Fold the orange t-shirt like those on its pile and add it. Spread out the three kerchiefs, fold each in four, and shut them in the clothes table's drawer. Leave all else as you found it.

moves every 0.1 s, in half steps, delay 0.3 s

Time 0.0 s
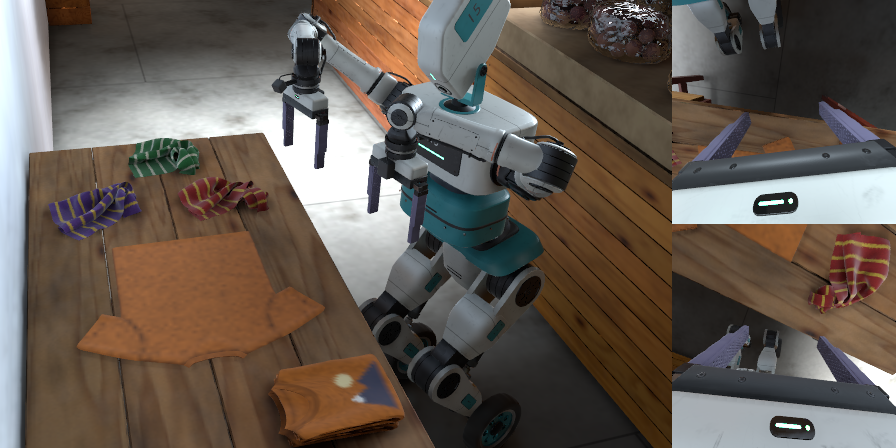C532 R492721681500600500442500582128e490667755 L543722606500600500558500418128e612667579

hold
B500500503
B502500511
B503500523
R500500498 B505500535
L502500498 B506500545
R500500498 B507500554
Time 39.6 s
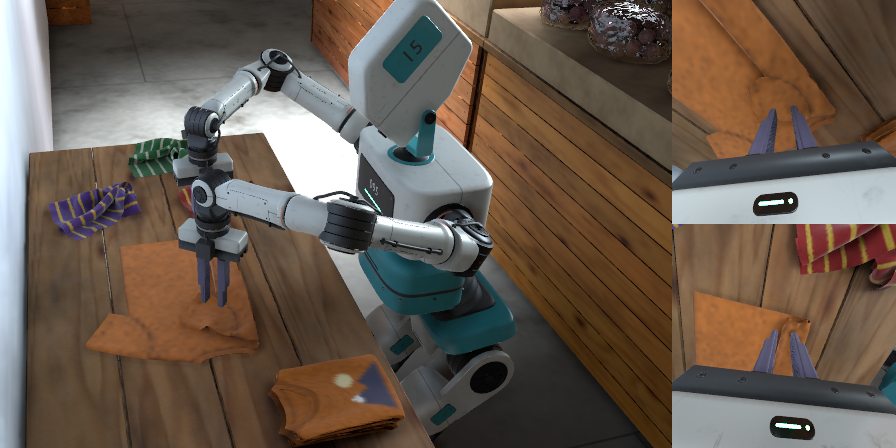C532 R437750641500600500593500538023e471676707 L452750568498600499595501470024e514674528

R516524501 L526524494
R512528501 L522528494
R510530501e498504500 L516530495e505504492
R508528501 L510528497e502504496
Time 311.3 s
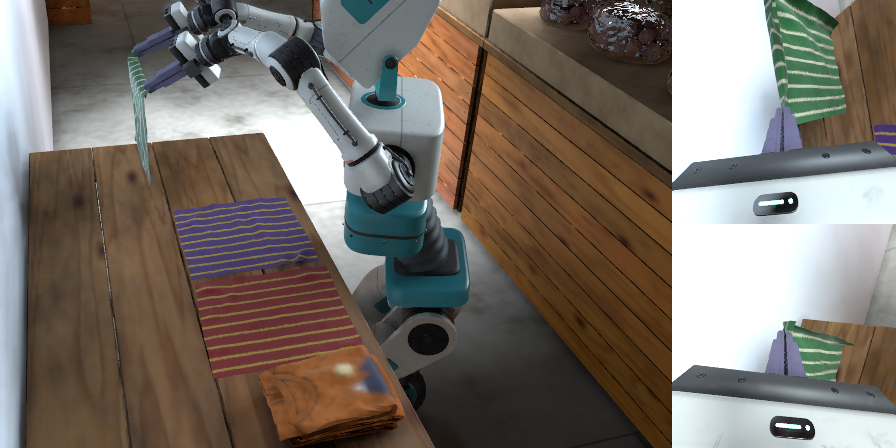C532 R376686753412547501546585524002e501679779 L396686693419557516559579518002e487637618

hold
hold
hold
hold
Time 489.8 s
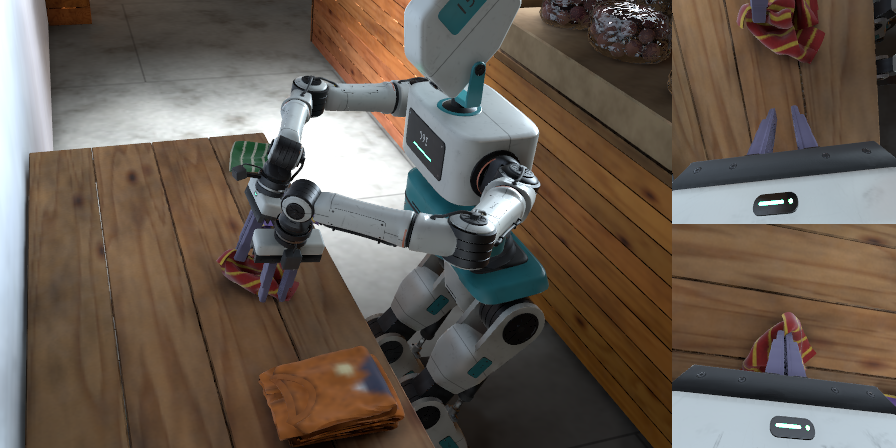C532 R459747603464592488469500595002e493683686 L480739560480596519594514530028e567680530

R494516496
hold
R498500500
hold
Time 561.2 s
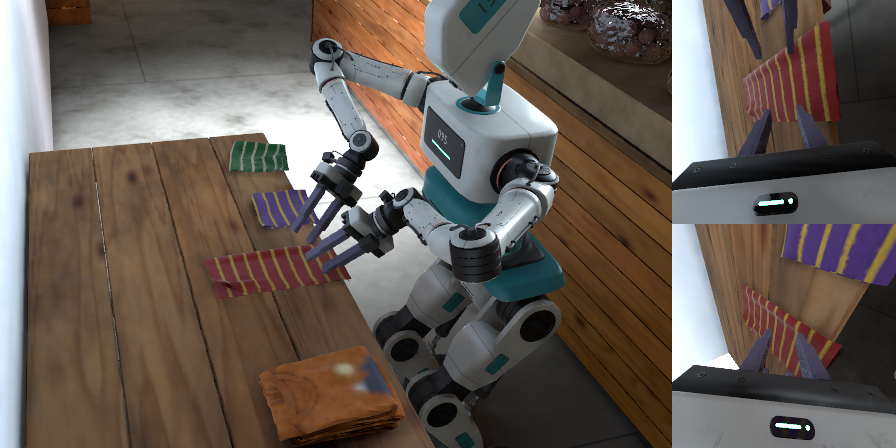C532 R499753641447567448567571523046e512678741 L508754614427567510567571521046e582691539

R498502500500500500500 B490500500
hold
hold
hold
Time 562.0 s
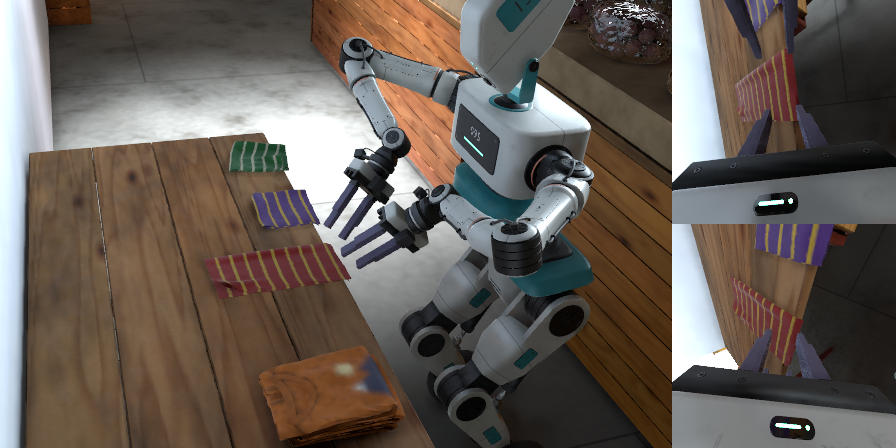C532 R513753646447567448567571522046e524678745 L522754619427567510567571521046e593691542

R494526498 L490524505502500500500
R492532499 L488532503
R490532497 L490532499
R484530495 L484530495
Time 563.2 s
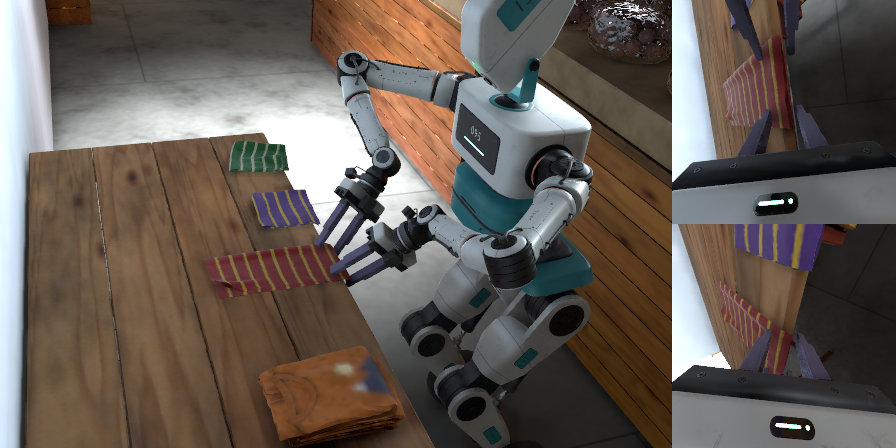C532 R508767644447567448567571522046e522688742 L516767618426567510567571522046e591700544

R514504505 L514506503e498498502
R514504505 L514506503
R510504505502502498490 L512504503500500498490
R504498502 L508500501
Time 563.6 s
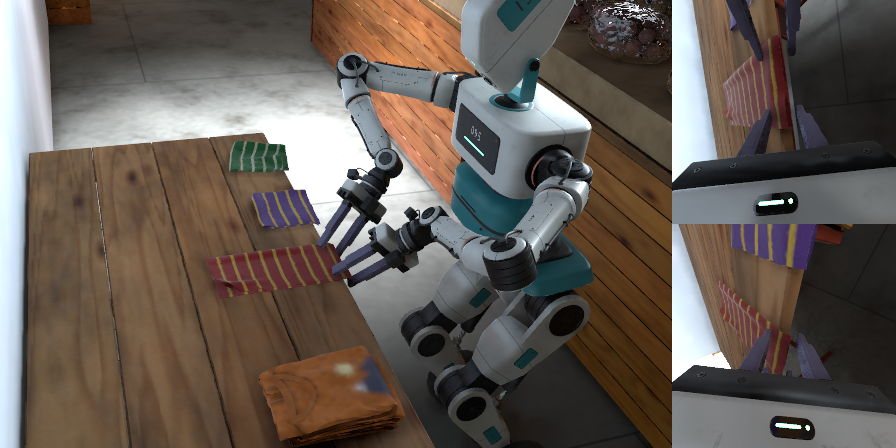C532 R510767645446566448566571522046e522688742 L518767619426566510567571522047e591701544

R500492500500500498479 L502494500502500498479
R496488498 L498492498
R496494500502500496490 L496494496500498496490
R492488499502500498490 L492490497500498498490
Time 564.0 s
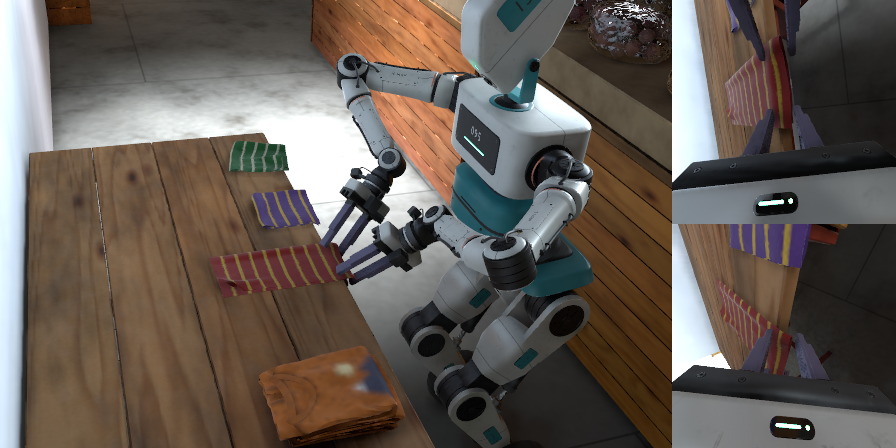C532 R511765645446566448566572522026e522688743 L519765619425566510566572522026e591700543

R492488499500500498492 L492490497500500498492
R490486497500500500492 L490486497500500498492
R490490497 L490488497500500500500
R490490497500500500495 L490490495500500502495
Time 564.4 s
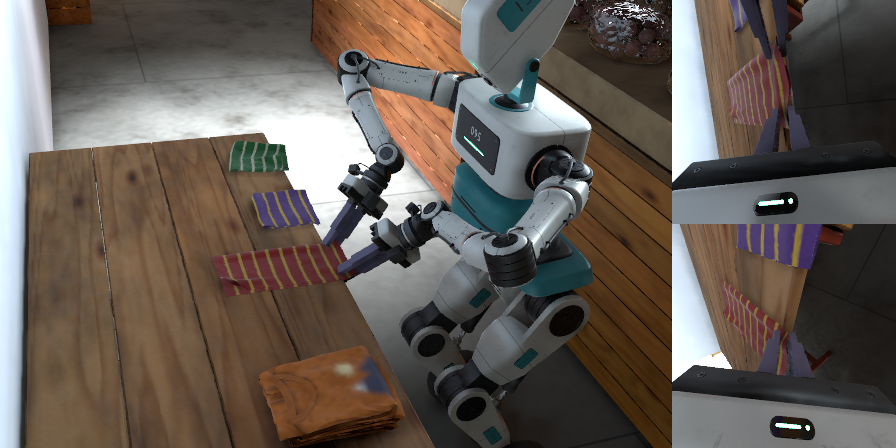C532 R509763645447567448567571522007e522686744 L518763619426567510567571522007e591698543

hold
hold
hold
hold
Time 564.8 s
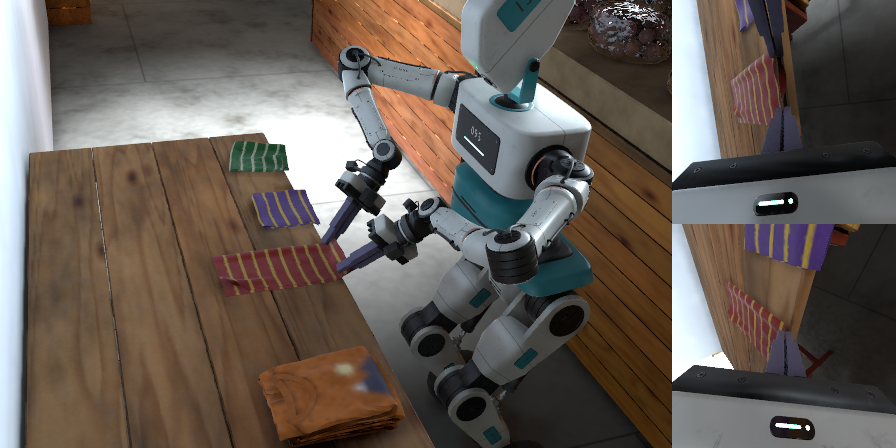C532 R508762644447567448568570522002e522684744 L516761618426567510567571522003e592696543

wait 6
R498502498
hold
hold
R500486500500500498500e502478502 L500488502502500494500
R500472500502500494500e506462504 L502474502503500490500
R504464502503502492500 L502462502503500490500
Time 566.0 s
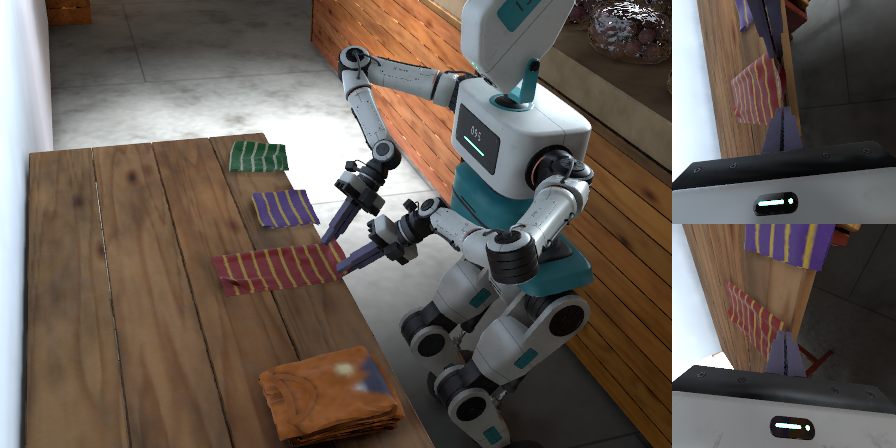C532 R508762644447567448567570522002e522684744 L517761618426566510567571522003e592697543

R504460502503502490500 L504460502501500492500
R502456502503500490500 L504458502503500490500e506456498
R502454502505500490500 L502454502503500488500
R502450502505500488500 L502448500503500488500
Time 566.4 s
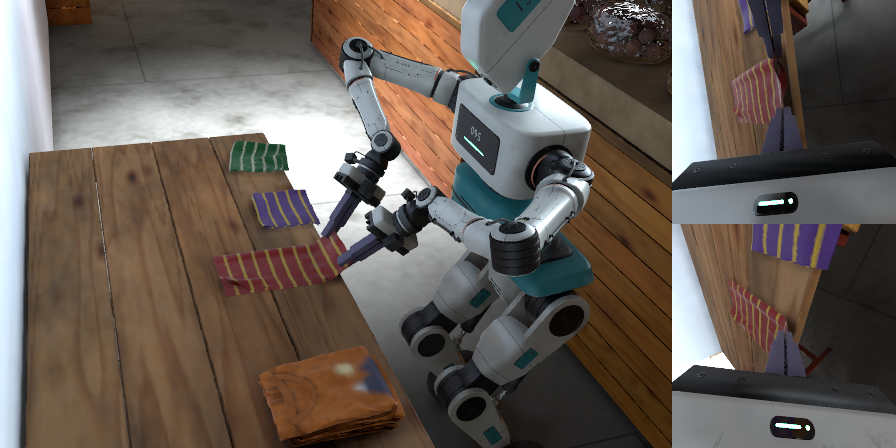C532 R508754644451571450571566523002e524676745 L517755618431571511572566523003e592690543

R504446502505500486500 L502444502505500488500
R504440502505500486500e525448510 L502440500505500488500
R504436500503500486500e525452508 L502438500503500486500
R506436502505500486500 L504436500503500486500
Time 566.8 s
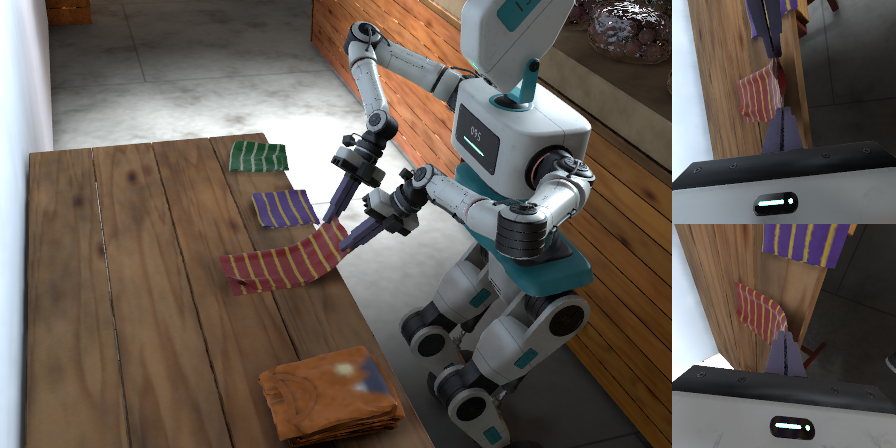C532 R509743645457577452577559525002e528666747 L518743618438577514578558525003e594680543

R504438502505500488500 L504436504505500486500
R504440502505500488500 L504440502505500488500
R504440502503500488500 L504442502503500488500
R506440502503500488500 L504440502503500490500
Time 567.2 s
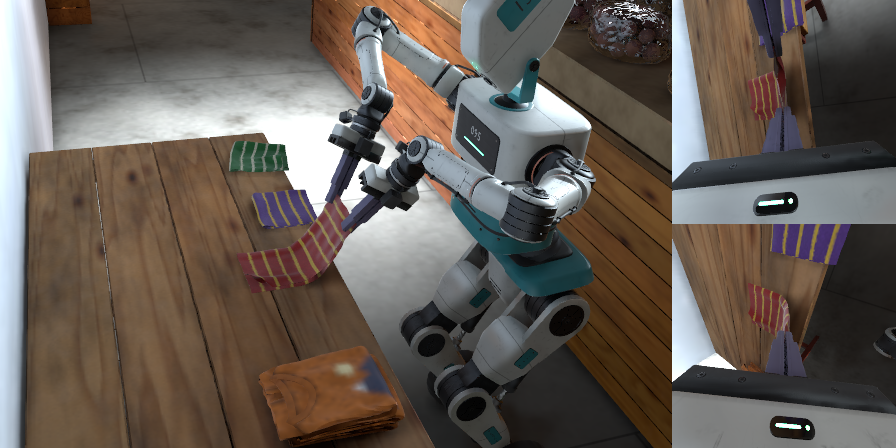C532 R510729645465582455582550527002e533657749 L519729619446583516583549527003e595672544

R506440502503500490500 L504438504503498490500e501470512
R508440501503500490500 L506440502503498490500e501468514
R508440501503500490500 L506440502503500490500
R508442501503500490500e509478491 L508440503503500490500
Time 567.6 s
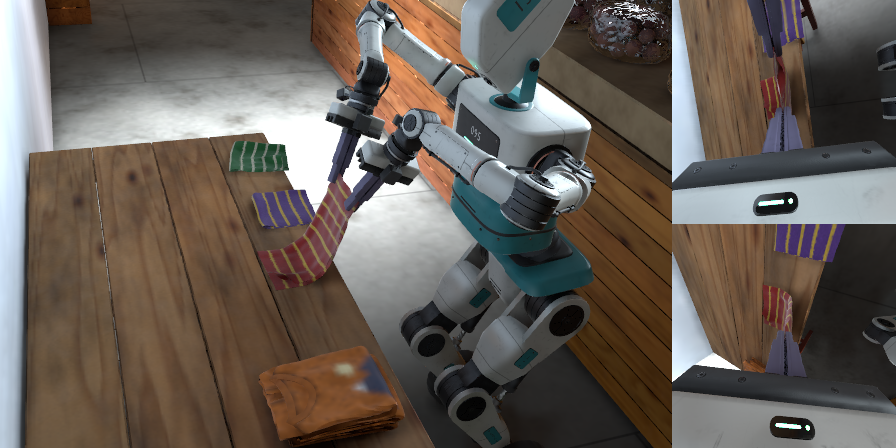C532 R511716645473586457586542528002e535654749 L520716619453587519587541529003e595666546

R510446503503500490500 L510444503503500490500
R512448503503500490500 L510450503503500492500
R512456503503500490500 L510456503503500492500
R512464503503500492500 L512464503503500490500
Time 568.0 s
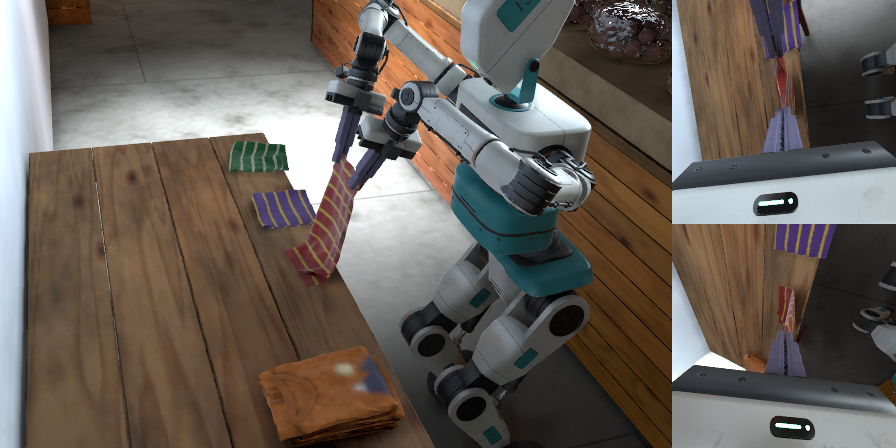C532 R513704646479588459589535529002e537651748 L521704620460589521589534529003e595662548

R512470505503500492500 L514470505501500490500
R517474507503500492500 L517474507501500492500
R521478506503500492500 L521476508502500494500
R521484506502500494500 L521484506504500494500
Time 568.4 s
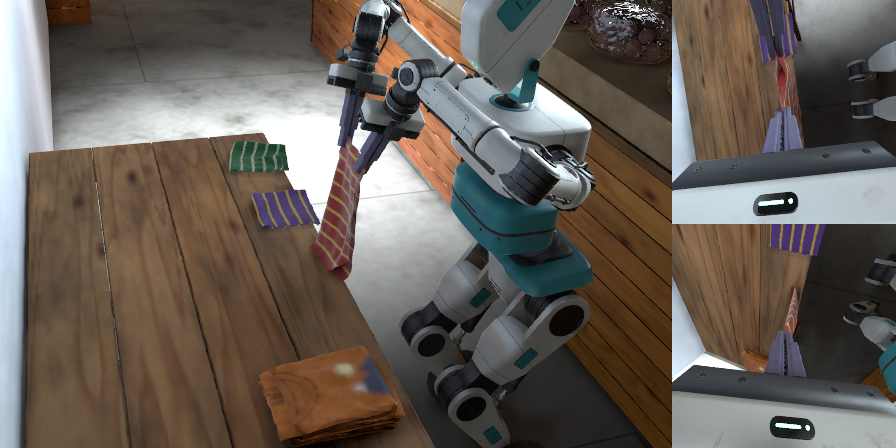C532 R516694647486591461591527530002e538647746 L524695621467591523592526530003e594658552

R518490505502500494500 L516492505504500494500
R512502503502500494500 L510502503502500494500
R506512502502500496500 L506510502
R504524502502500496500 L504522502502500496500
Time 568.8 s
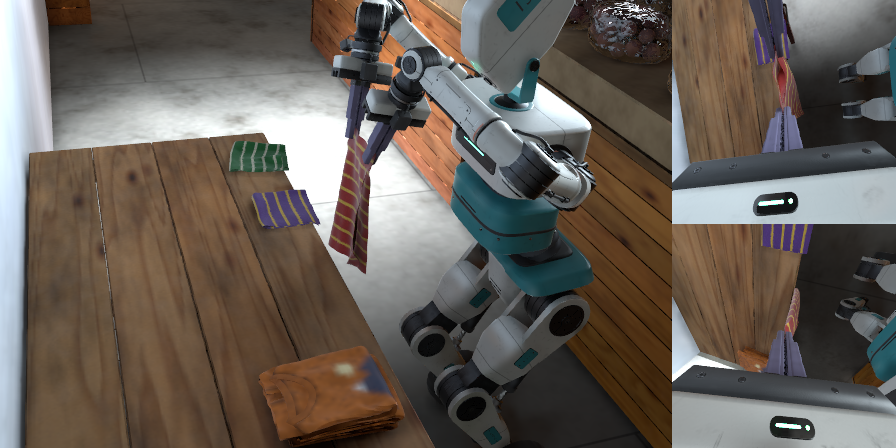C532 R520691648490592463593522530002e539646746 L529691622471592525593521530003e594656552

R504532502 L504534502
R504544502500500498500e497510508 L504544502502500496500
R502546502500500498500 L504546500
R500530502 L502530500
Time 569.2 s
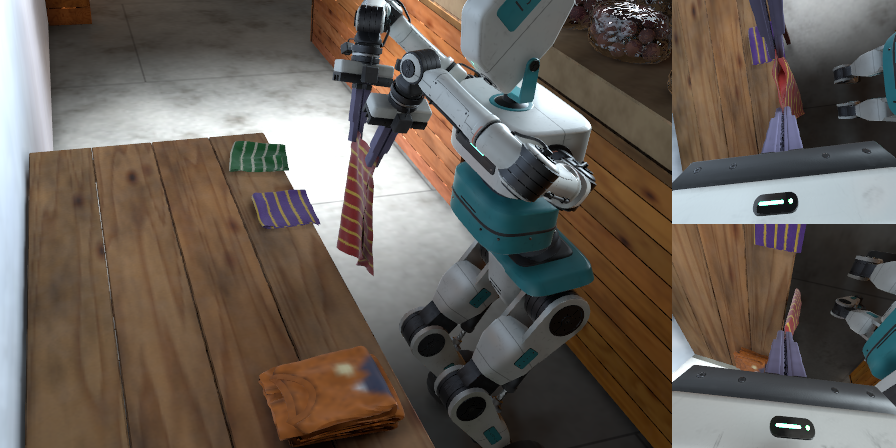C532 R522695649493593464593519531002e538648746 L530695623474593526593518531003e594658552

R500510500 L500510500
hold
hold
hold
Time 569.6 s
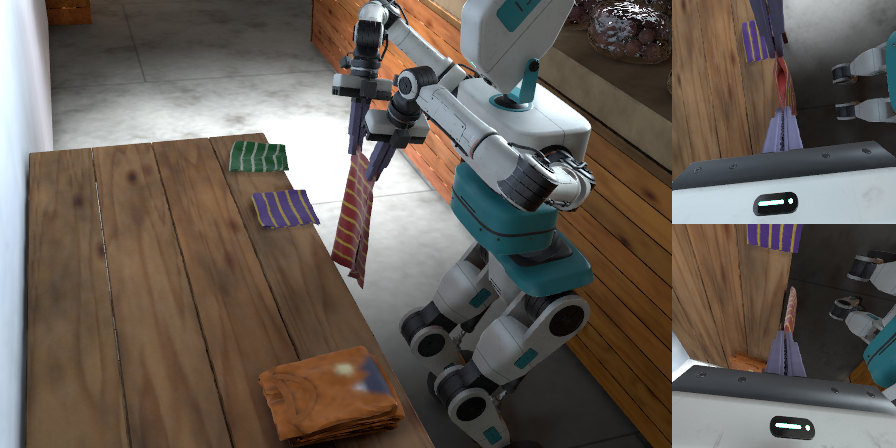C532 R522702649494593464593518531002e537650747 L530702623475593526594517531003e593661550

hold
R500500500 L498500500
hold
hold
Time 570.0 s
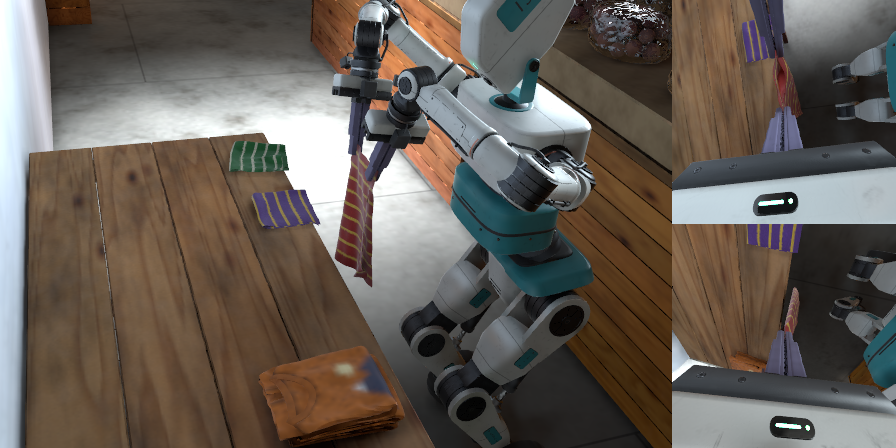C532 R522702649494593464593518531002e537650747 L530702623475593526594517531003e593661550

hold
hold
hold
hold
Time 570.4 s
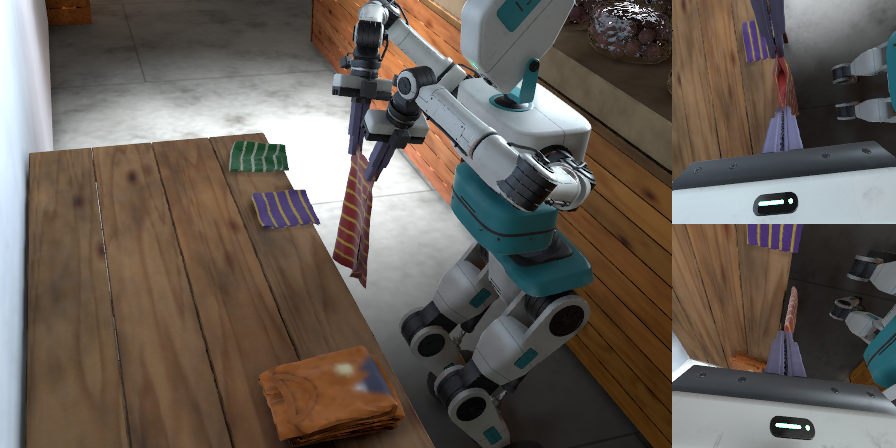C532 R522702649494593464593518531002e537650747 L530702623475593526594517531003e593661550

hold
hold
hold
hold
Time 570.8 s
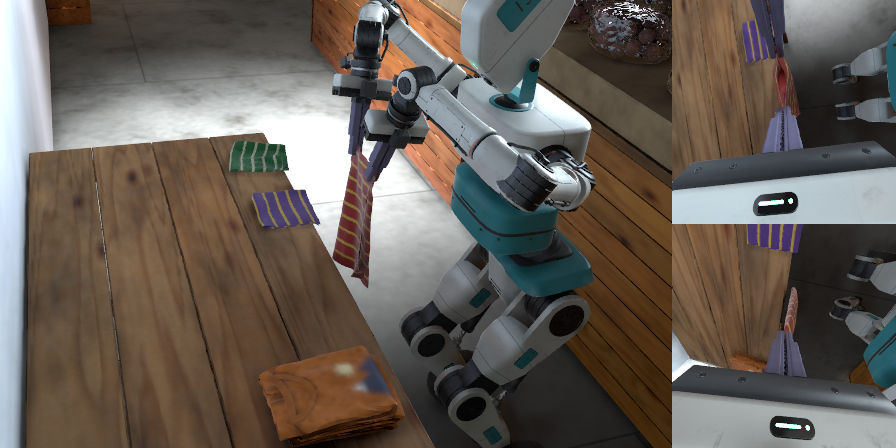C532 R522702649494593464593518531002e537650747 L530702623475593526594517531003e593661550

R494514498502500498500 L494514496e502500500
R486530497502500496500 L490528495500500498500
R481536493502500496500 L485534493
R481534493500500496500 L483534493502498498500
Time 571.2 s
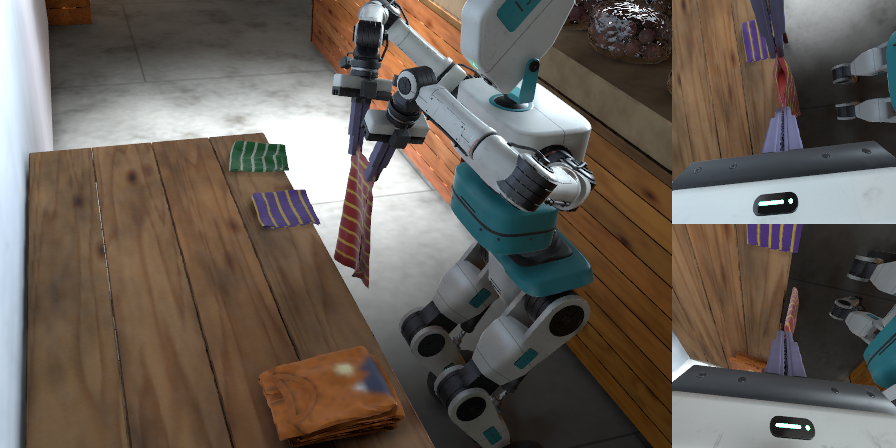C532 R521703649494593464593518531002e537650747 L529703622475593526594517531003e593661550

R479532494 L481532491502498498500
R475530494500500498500 L477532492500500498500
R473530492502500498500 L473532492500500498500
R471532490502500498500 L471530490502500498500
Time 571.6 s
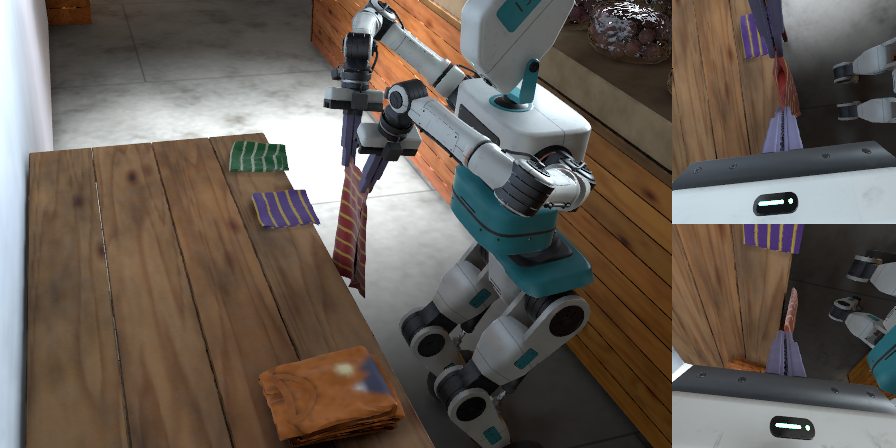C532 R518710648497593465594515531002e534653745 L526709621476593526594515531003e592663550

R469530490502500498500 L469528488502500498500
R467526491e488510481 L467526489500500498500
R465524489500500498500e490508481 L465524489500500498500
R463522489 L463522489
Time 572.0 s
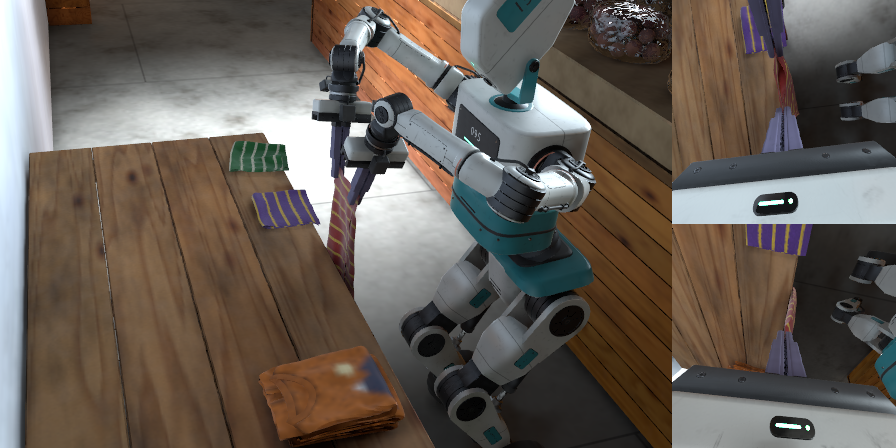C532 R511717645499594466594512531002e530658741 L520717619478594527594513531003e589668550

R461522487 L461522487
R459520487 L459520487
R459518487 L457518485
R457518487 L457518485
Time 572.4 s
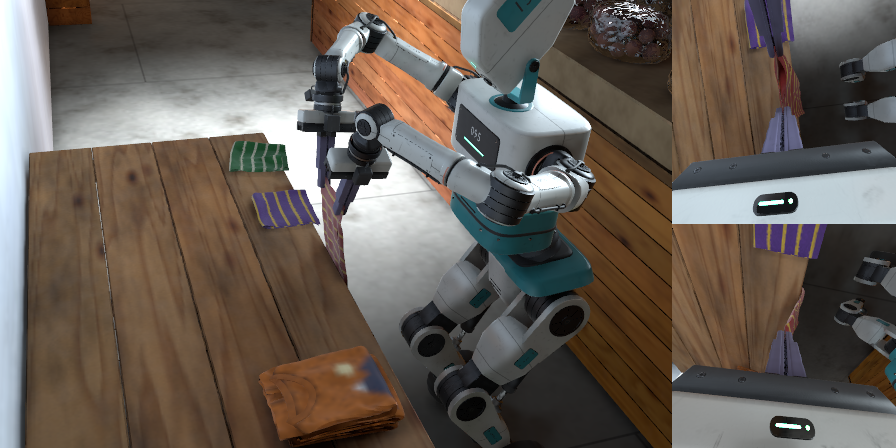C532 R503722643500594466594511531002e528660737 L512722616479594527594512531003e584671552

R457518487 L459518485
R459518485 L459518487
R461516487 L461516487
R461514489500502502500 L461514487498500504500
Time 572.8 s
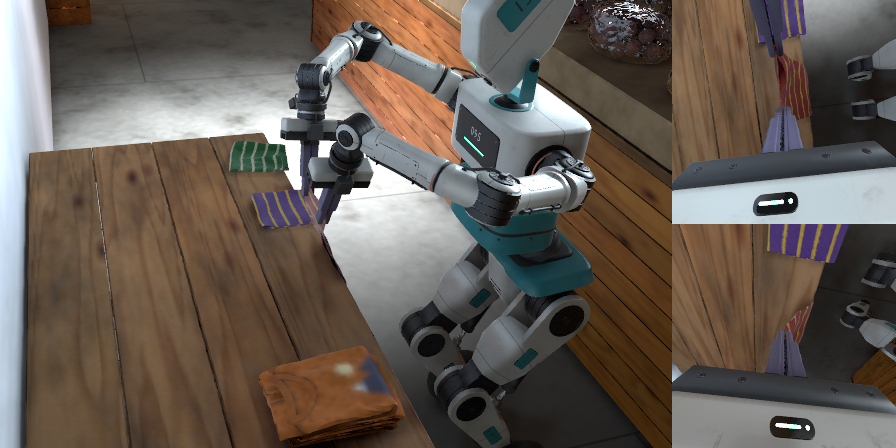C532 R494726640500594466594511532002e525664731 L502726613479594528594512531003e580674556

R461514489498500504500 L463514487
R463516489498500506500 L463514487498500504500
R463514489 L463514487498498504500
R463512489498500504500 L465514489498498504500
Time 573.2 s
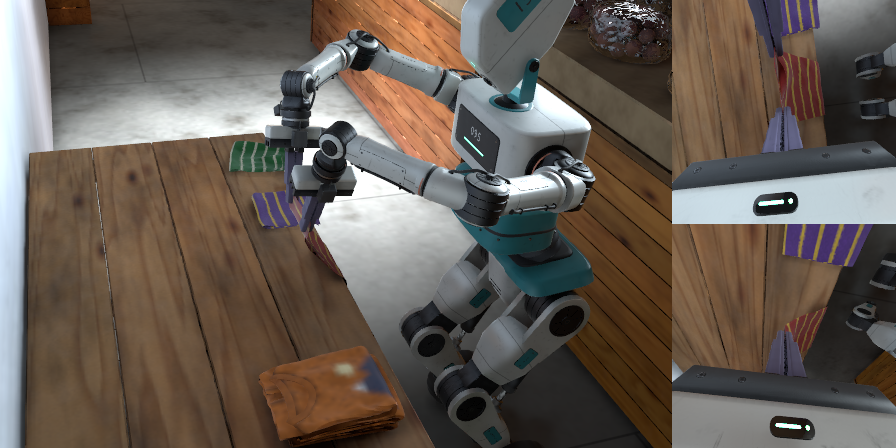C532 R485730637499594465594512531002e523668725 L494730610478594527594513531003e576676559

R465512489498500504500 L465512489498500504500
R467512491 L467510489498500504500
R469510490498502504500 L469508488498500504500
R469508490498500506500 L469508488498500506500
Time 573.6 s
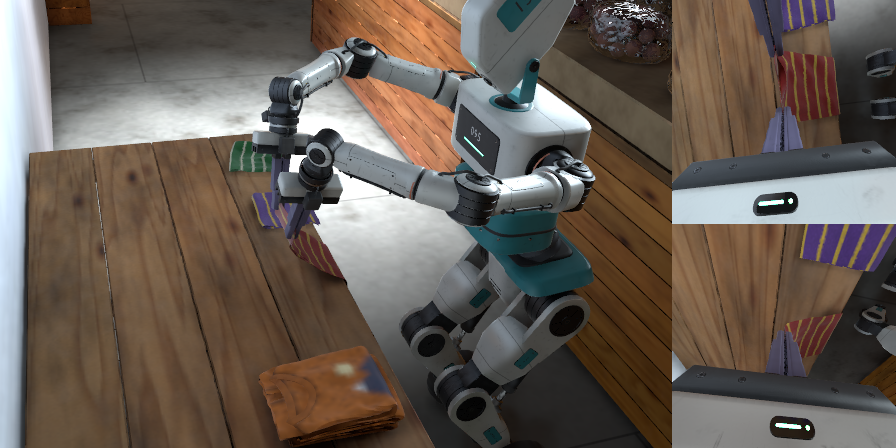C532 R477733634496593464594515531002e522671720 L486733608476593526594516531003e572678563

R469508490498500506500 L469508490498500506500
R471508490498500506500 L471508490496500506500
R471506492499500508500 L473506490496500506500
R473506492499500508500 L473506492498498506500
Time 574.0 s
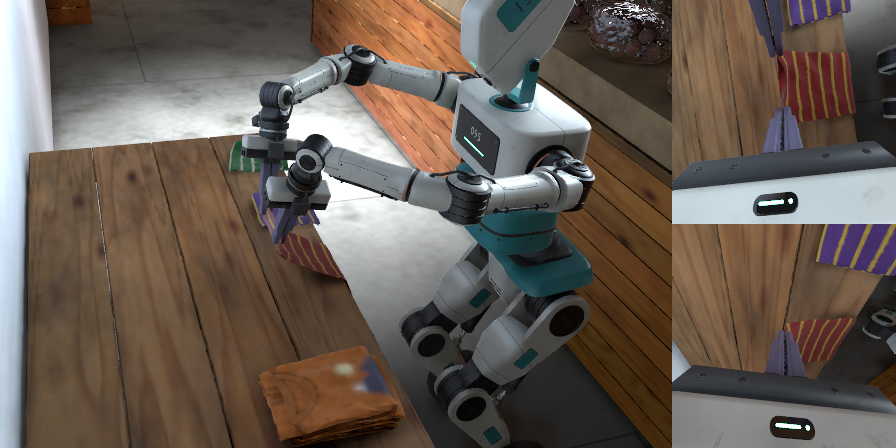C532 R470735632494593463593519531002e522674715 L479734605472593525593519531003e569680567

R473506492498502506500 L473506492498498506500
R475504494498500506500 L477504492498500506500
R486500495498500504500 L488500495
R496500498 L496500498
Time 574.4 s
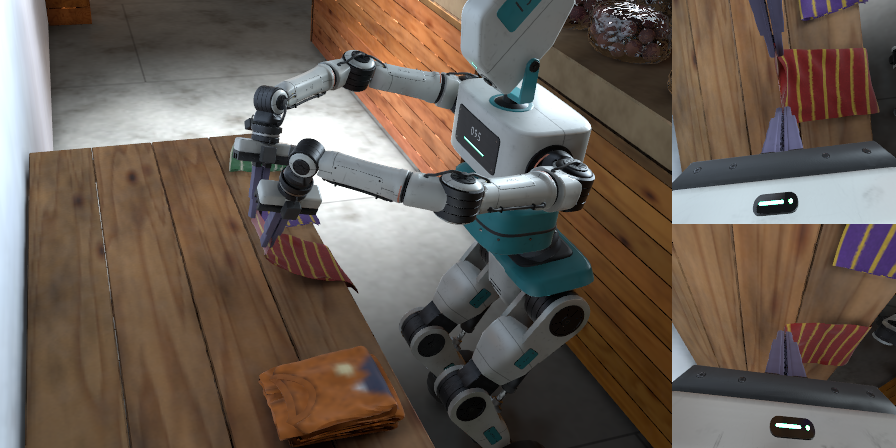C532 R465736630489592462592523531002e522676713 L474736603469592524592523531003e568681569

hold
hold
hold
hold
